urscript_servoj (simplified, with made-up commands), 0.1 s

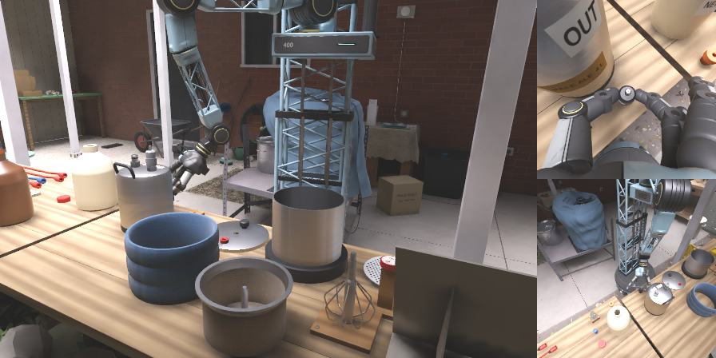R joints 44 87 -6 115 0 -63 99, 404 -431 76, 41 -52 -75, -78 -63 0, 21, tips 0 -23 175, 30 106 171, 0 22 178, -30 104 173. Torso joints 822. Camera 1492 297 507, -91 -29 -29, -31 95 1
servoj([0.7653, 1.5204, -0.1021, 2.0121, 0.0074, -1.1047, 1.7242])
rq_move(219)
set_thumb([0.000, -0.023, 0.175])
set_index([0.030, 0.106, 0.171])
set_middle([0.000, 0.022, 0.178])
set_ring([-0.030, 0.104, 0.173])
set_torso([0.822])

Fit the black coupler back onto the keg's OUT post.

servoj([0.7598, 1.4863, -0.1206, 2.0490, -0.0330, -1.1111, 1.7282])
rq_move(244)
set_thumb([0.000, 0.004, 0.163])
set_index([0.030, 0.100, 0.174])
set_middle([0.000, -0.021, 0.155])
set_ring([-0.030, 0.108, 0.170])
set_torso([0.825])
